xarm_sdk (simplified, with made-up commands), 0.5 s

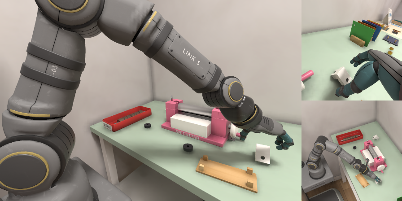R 468 -318 72, 48 12 -87, 21 -98 -2, 68, tips 13 -1 104, 18 79 106, 3 80 106. Base. Camera 21 -308 313, 74 62 -28, 62 -78 -8
arm.set_servo_cartesian([467.9, -317.7, 72.1, -178.4, -29.5, 11.3])
arm.set_gripper_position(718)
arm.move_thumb(12.8, -1.2, 104.4)
arm.move_index(17.7, 78.9, 105.8)
arm.move_middle(3.2, 79.9, 105.6)
base.move(0.0, 0.0, 0.0)

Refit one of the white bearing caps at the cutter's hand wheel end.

arm.set_servo_cartesian([465.3, -328.8, 51.7, -179.6, -42.0, 4.5])
arm.set_gripper_position(716)
arm.move_thumb(12.9, -1.1, 104.5)
arm.move_index(17.6, 79.1, 105.8)
arm.move_middle(3.2, 80.1, 105.6)
base.move(0.0, -0.1, 0.0)
